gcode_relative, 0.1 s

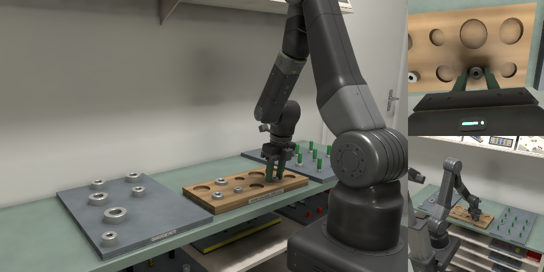R 416 -153 41, 14 -1 -99, -9 -100 0, 40. Base. Camera -213 694 420, 74 -64 -23, -65 -76 0

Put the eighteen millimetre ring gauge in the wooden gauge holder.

G91 G1 X-0.5 Y-0.1 Z3.1 A0.0 B0.0 C0.0 S44.6
